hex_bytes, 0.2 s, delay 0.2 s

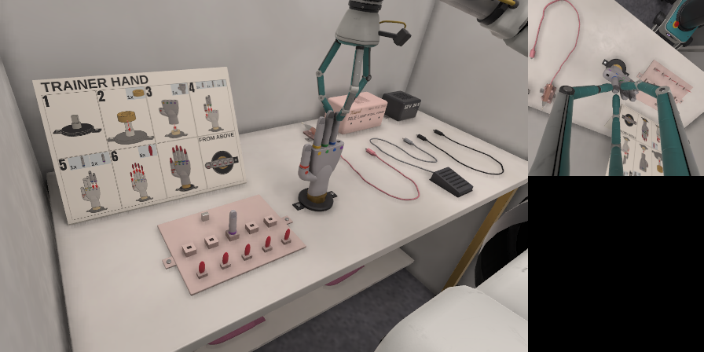R 185 284 677, -3 100 -2, -85 -4 -53, 18, tips 0 -14 198, 15 8 198, -13 8 199. Camera 525, 5 56 82, 100 -8 0

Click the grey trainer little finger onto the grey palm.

827A0774380B7FA7FFDEC8007F27FE80180E7FE800800800
